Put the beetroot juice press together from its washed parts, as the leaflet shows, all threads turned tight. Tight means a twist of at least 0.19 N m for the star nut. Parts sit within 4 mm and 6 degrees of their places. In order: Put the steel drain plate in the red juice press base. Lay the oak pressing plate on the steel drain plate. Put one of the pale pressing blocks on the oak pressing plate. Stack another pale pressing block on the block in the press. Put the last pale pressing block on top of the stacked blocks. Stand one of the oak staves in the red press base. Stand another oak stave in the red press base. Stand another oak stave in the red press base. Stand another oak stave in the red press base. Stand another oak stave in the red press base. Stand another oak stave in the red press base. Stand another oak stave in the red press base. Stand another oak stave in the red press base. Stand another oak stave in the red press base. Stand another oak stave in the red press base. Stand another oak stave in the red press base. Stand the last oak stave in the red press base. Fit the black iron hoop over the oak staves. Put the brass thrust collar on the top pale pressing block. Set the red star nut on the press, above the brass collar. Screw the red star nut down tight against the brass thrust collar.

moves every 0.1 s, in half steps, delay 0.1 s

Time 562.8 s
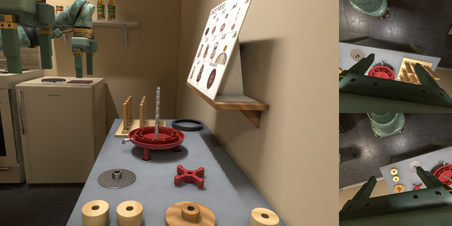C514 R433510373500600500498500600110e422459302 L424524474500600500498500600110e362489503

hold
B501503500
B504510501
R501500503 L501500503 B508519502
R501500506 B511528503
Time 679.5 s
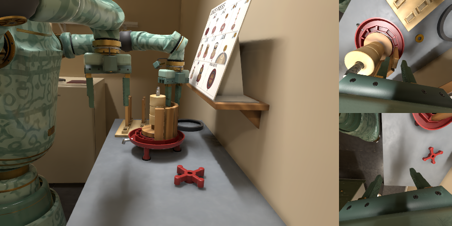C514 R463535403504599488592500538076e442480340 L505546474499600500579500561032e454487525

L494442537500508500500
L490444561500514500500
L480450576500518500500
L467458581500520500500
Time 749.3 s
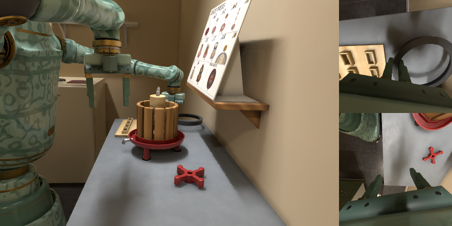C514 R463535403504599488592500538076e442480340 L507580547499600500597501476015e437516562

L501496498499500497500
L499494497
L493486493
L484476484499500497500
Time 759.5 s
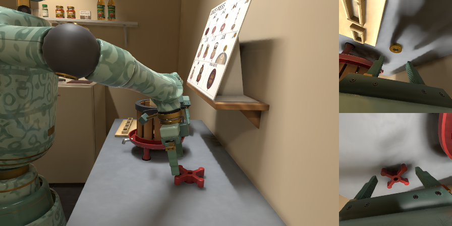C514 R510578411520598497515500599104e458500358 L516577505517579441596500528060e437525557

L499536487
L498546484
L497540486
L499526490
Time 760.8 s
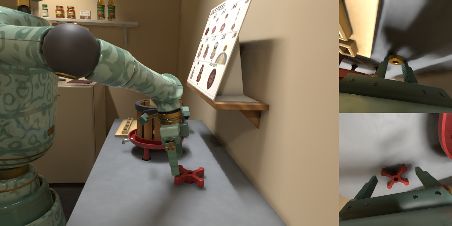C514 R510578411520598497515500599104e458500359 L516588502517579441596500528037e438530552

L490470501
L468454498
L444440494
L435426490
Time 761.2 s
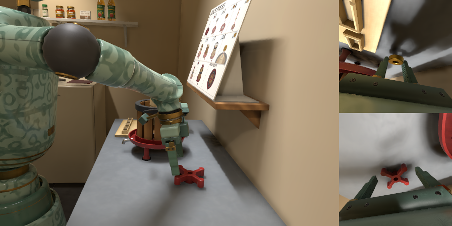C514 R511578411520598497515500599104e458500359 L511581501518579441596500528037e433526561

L433418484
L443412481499500502500
L452406478
L460404473500498500500e495450521
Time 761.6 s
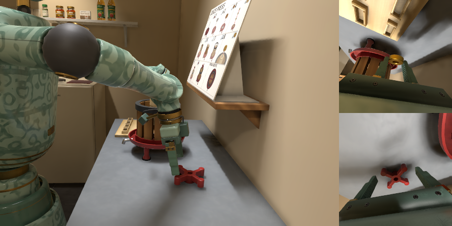C514 R510578411520598497515500599104e458500358 L498562498518579442596500529037e428517571

L464402471e499448516
L464400471499498502500e503450509
L465400469e505450503
L470404463499498502500
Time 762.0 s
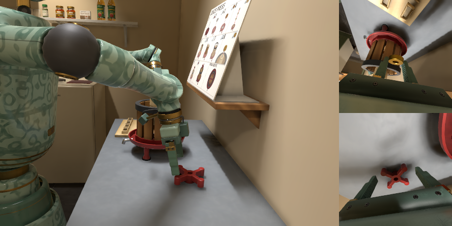C514 R511578411520598497515500599104e458500358 L491544492520579442595499531037e428509573

L475408452500498500500
L488428432500496500500
L504450416500494500500
L519480411500494500500
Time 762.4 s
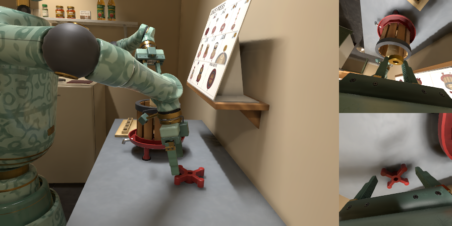C514 R510578411520598497515500599104e458500359 L487524479521579443594500534037e436497566

L526502419498494499500
L521510440
L515508464498496499500
L508504484
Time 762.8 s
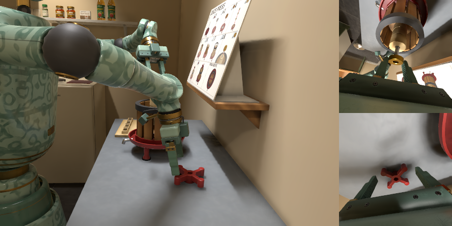C514 R511578411520598497515500599104e458500359 L492524463523579443593500537037e444496555

L502500497
hold
hold
hold
L497502501
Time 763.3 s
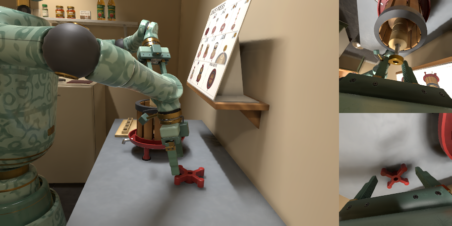C514 R511578411520598497515500599104e458500359 L493525462524579443592500538037e444497554

L496506499
L496508499
L497510501
L499510502
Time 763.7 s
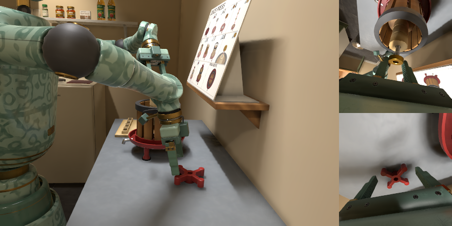C514 R510578411520598497515500599104e458500359 L492527462524579443592500538037e444498555

L499510502
L498510499
L498510499
L498508499
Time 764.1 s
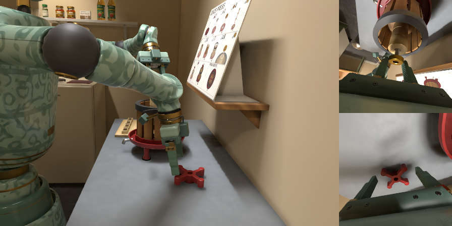C514 R511578411520598497515500599104e458500359 L492529462524579443592500538037e444499555

L497508501
L497510501
L497510501
L499510502
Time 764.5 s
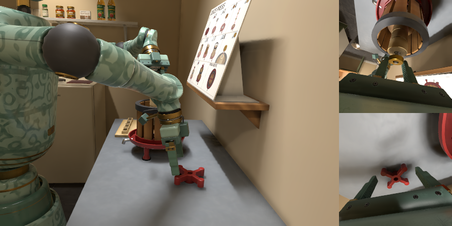C514 R511578411520598497515500599104e458500359 L492531462524579443592500538037e444501555

L499510502
L497508501
L497508501
L497510501
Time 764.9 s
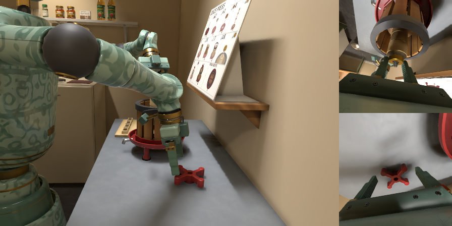C514 R511578411520598497515500599104e458500359 L492534462524579443592500538037e444502555

L497510501
L497508501
L499504502
hold
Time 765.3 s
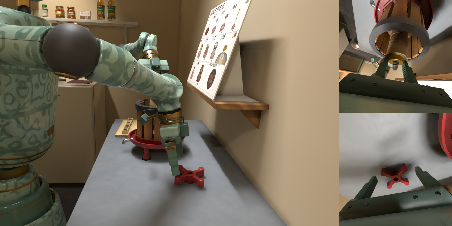C514 R510578411520598497515500599104e458500359 L492536462524579443592500538037e443503555

hold
L500498500500500500500
hold
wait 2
R498506496 L497500501500500500523
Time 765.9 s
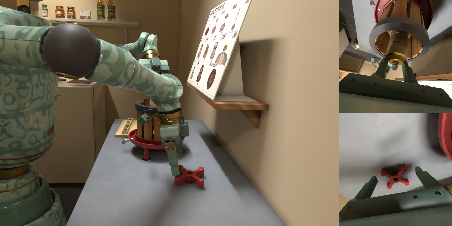C514 R510578411520598497515500599104e458500359 L492536462524579443592500538037e443503555

R498514492
R503528492
R507538497 L500496500
R504536501 L498490506
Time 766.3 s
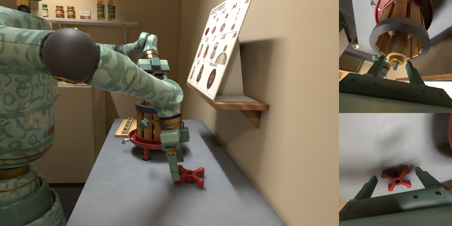C514 R511584410520598497515500599104e458504359 L492536462524579443592500538060e443503555

R503524499500500500460 L493478514
R500510500501500498460 L488462525502500501500
R500500500501500498460 L483454537504500501500
R500498500500500500490 L477474557508500503500
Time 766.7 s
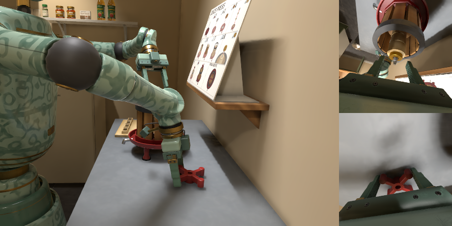C514 R512588410521598497515499599082e458506360 L490528468524580444592500539060e441499559

R500498500500500500490 L471500575513500506500
R500498500498500499490 L469514590519502508500
R498496499 L466518598520502509500
R498486499 L464518601520500509500
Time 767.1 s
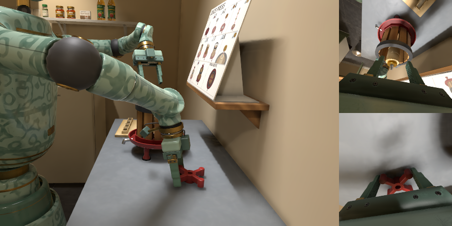C514 R512588409520598497515500599082e458506360 L483530487519587454592500538060e432496570

R498470503 L462518600520500509500
R492444512501504498500 L464518596520500509500
R484422520500506500500 L468516587519500508500
R479410527500508500500 L477510564513500506500
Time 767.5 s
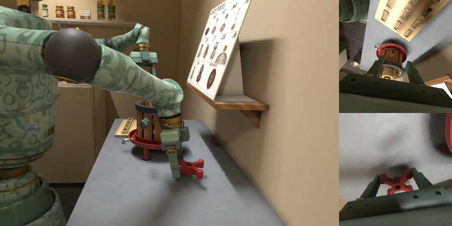C514 R510577412520598496518500598082e458500359 L476533507515593466592500539060e421495579

R476406529500508500500 L485508540509500504500
R476406529500508500500 L491504520
R477404530500508500500
R477404530498508499500
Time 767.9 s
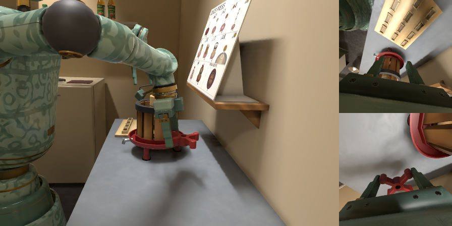C514 R505557418520598495524500597082e458488360 L474534513513595470592500539060e418495581

R477404530498508499500
R474404531500510500500
R474404531500510500500
R477404530500508500500
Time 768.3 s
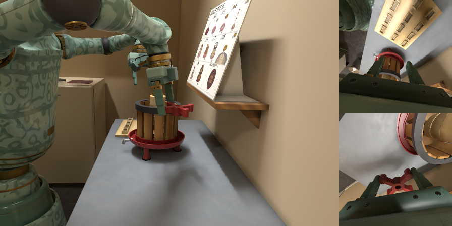C514 R500536425519598494531500595082e457476364 L474534513513595470592500539060e418495581

R478404533498508499500
R474410543499512497500
R472422553501514498500
R472448570500516500500
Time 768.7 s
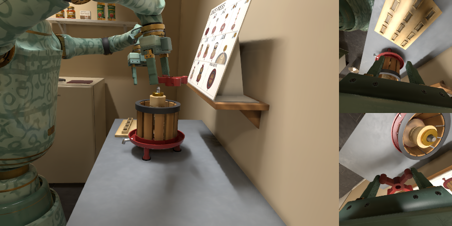C514 R495519433519598492538500593082e456467370 L474534513513595470592500539060e418495581

R473476583500520500500
R477506588498520499500
R480528588501520498500
R483538583501518498500
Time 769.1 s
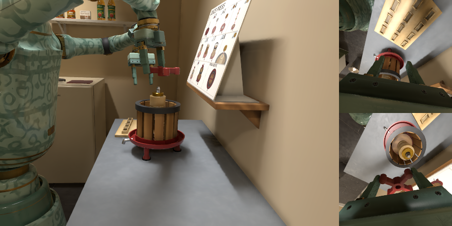C514 R489518454517598489553500585082e458464391 L474534513513595470592500539060e418495581

R485536572501516498500
R490526551501512498500e509528547
R494516530501506498500e507522526
R497508512e501506513
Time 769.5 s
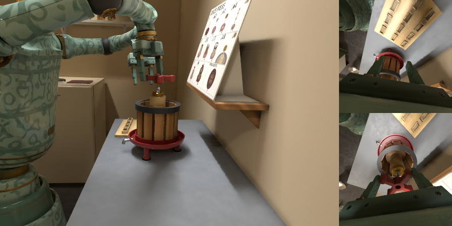C514 R487524466516598487561500579082e460469403 L474534513513595470592500539060e418494581

R498500503500502500500
hold
hold
R498498499
R497500501
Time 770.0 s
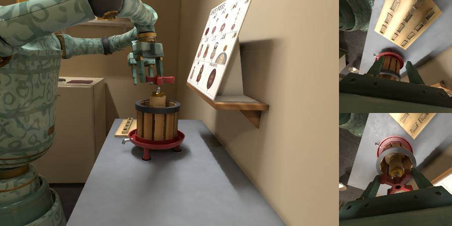C514 R487525466516598488562500579082e460469403 L474534513513595470592500539060e418494581

R497504501
R497506501
R498508499499500497500
R498508499
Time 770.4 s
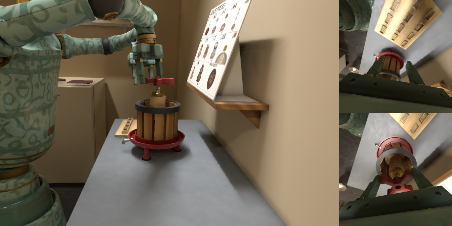C514 R487526467516598488561500579082e460470403 L474534513513595470592500539060e418494581

R498508499
R500508500
R498496499
hold
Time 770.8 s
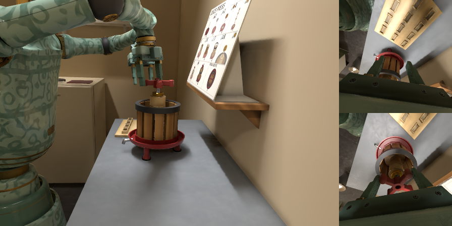C514 R487528467517598488561499579082e461471403 L474534513513595470592500539060e418494581

hold
hold
hold
hold
R502496504500516500500
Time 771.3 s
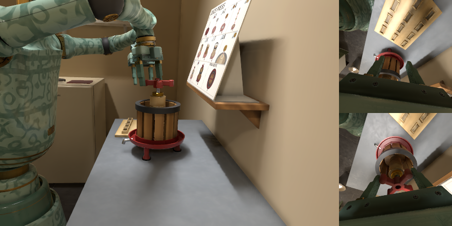C514 R487528467517598488561499579082e461471403 L474534513513595470592500539060e418494581

R506496506500532500500
R506496506500536500500
R507494504499534502500
R503492502499520502500
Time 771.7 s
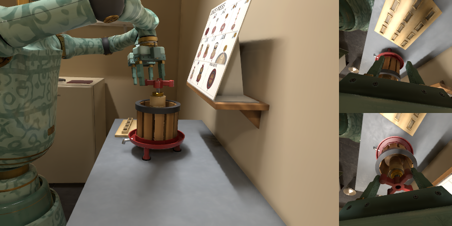C514 R488528468514598484578499563082e460472408 L474534513513595470592500539060e418494581

R502490501498506499500
hold
hold
R497496501
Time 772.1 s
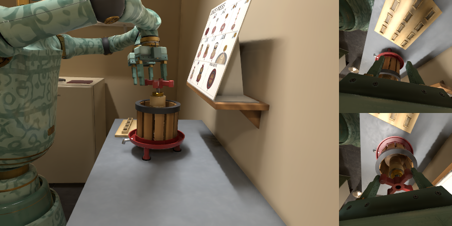C514 R488528468513598483582499558082e460472408 L474534513513595470592500539060e418494581

R497496501500500500500
hold
hold
R498498499500500500518
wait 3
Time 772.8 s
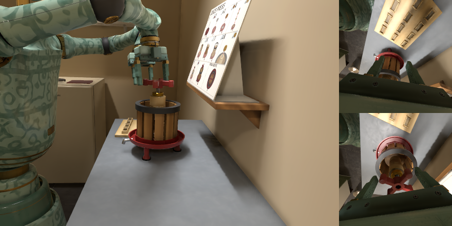C514 R488527468513598483582499558100e460471408 L474534513513595470592500539060e418494581

hold
R502496497503498502500
R506494492506498506506
R511494483511500509500
R516496477518502512503
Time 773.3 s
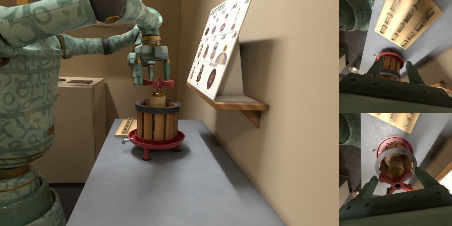C514 R489527467510599486581500558106e461472405 L474534513513595470592500539060e418494581

R511498473520502513500
R503498473515500513500
R493498478510500507500
R483498482503500502500
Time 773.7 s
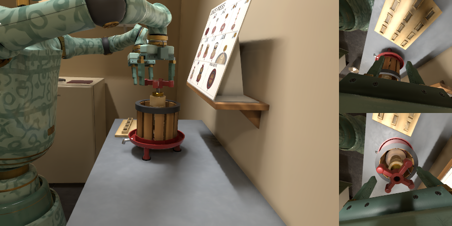C514 R491526461500600499582500558110e463476394 L474534513513595470592500539060e418494581

R486498488
R493498496
hold
hold
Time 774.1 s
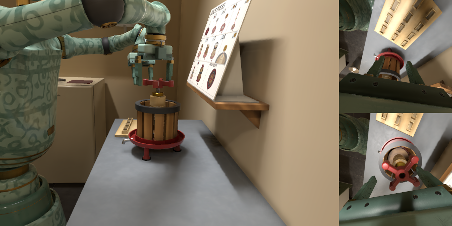C514 R489527459500600500581500558110e463476392 L474534513513595470592500539060e418494581

R507504486500496500500
R516506470502492501500
R513504448502492501500
R504502433500490500500
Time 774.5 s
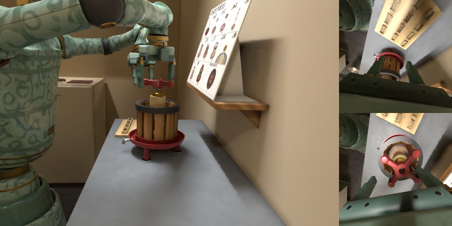C514 R492528453499600501579500562110e463476387 L474534513513595470592500539060e418494581

R477500427498490499500
R447500435500490500500
R426498467500490500500
R418498500499490502500
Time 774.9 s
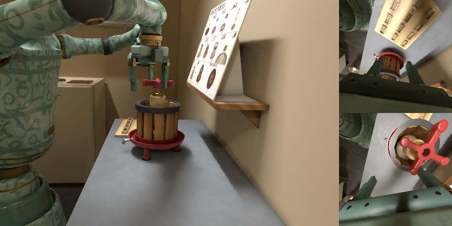C514 R482528441500600501573499568110e460476372 L474534513513595470592500539060e418494581

R429498534499490502500
R449500562499490502500
R484500578499490502500
R515500582499488502500
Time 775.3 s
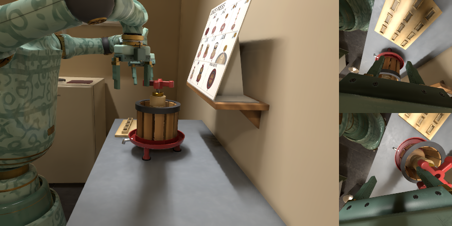C514 R472528452500600500568500573109e462475381 L474534513513595470592500539060e418494581

R550500565502488501500
R577502540503488499500
R587502503501488498500
R585500470501488498500
